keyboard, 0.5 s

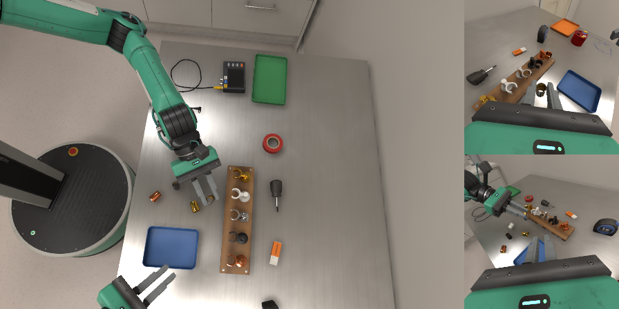R -99 643 -45, 62 52 59, 69 -1 -72, 12. L -13 712 132, 37 56 -74, -89 0 -45, 22. Camera 820, 6 94 33, 100 -6 0

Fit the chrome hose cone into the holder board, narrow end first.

L> a2 f2 s11 k2 q1 l1 x22
